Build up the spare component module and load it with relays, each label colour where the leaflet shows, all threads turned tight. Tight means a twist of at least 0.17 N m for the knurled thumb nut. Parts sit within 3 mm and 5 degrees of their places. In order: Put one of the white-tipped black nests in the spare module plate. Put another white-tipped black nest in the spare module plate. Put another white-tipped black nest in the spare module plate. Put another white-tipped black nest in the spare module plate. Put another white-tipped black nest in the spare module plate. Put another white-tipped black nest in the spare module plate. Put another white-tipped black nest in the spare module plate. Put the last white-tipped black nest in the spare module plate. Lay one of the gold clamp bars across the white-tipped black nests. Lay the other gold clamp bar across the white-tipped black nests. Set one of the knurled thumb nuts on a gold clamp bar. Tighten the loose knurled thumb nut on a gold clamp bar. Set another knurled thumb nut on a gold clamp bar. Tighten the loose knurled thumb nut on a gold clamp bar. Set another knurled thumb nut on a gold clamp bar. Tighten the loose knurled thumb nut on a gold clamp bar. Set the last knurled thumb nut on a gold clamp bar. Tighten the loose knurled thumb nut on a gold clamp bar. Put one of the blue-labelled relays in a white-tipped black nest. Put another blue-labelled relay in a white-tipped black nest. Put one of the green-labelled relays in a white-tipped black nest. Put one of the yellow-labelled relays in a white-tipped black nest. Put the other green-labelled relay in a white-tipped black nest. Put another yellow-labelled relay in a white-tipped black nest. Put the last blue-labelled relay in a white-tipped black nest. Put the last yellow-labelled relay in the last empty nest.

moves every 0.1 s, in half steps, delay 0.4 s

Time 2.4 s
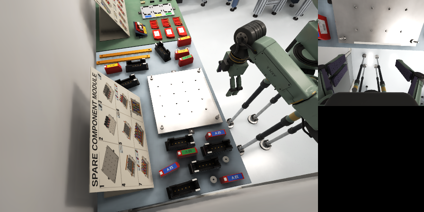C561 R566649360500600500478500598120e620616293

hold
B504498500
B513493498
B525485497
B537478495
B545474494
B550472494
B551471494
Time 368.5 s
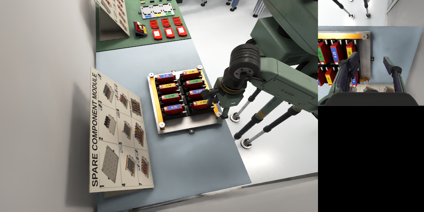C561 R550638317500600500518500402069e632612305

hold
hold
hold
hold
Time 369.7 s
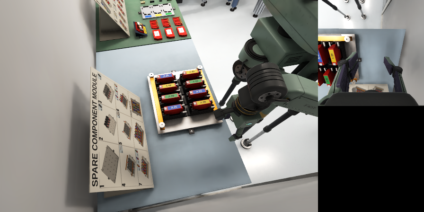C561 R555636303501600499518499402069e637613307

hold
hold
hold
hold
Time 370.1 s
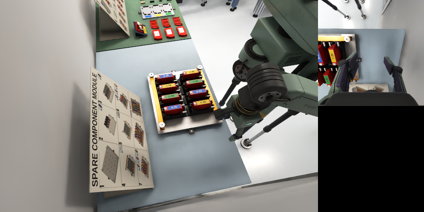C561 R555636303501600499518499402069e637613307

done
